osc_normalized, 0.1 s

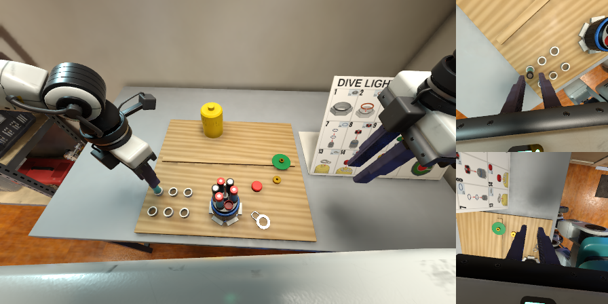R 301 -264 1025, 0 0 -100, -99 11 0, 25. L 354 196 913, 0 -1 -100, -57 -82 1, 32. Base. Head -2 55. Camera 142 -2 1323, 57 -2 -82, -4 -100 0

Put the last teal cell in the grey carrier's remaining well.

[0.000, 0.000, 0.000, 0.000, 0.000, 0.000, 0.61, 0.000, 0.004, -0.003, 0.000, 0.000, 0.000, 0.51, 0.000, 0.000, 0.000, 0.000, 0.000]
